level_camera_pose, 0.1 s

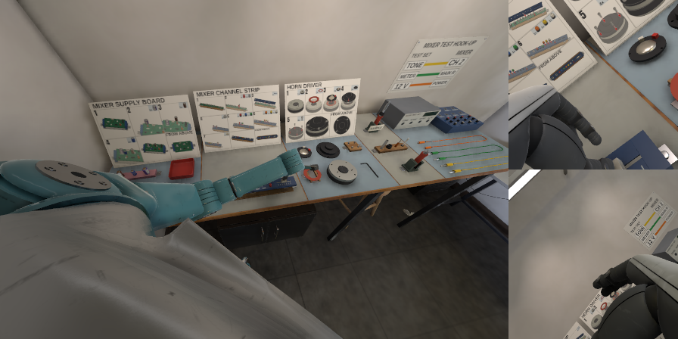R 478 192 83, -82 -10 57, 57 -3 82, 96, tips 15 -12 123, 21 106 124, 4 106 125. L 124 571 454, 10 99 1, 19 -1 -98, 10, tips 15 -30 124, 15 -65 126, 7 -44 74. Base. Head 35 50. Camera 641, 0 76 65, 100 0 0
R620548271418490557557497582096t500500500i500500500m500500500 L531643364510599501519499402010t500500500i500500500m500500500 B500500500 E500500

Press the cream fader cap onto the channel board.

R620548271418490557557498582096 L531640364509600502520500402011t501501501
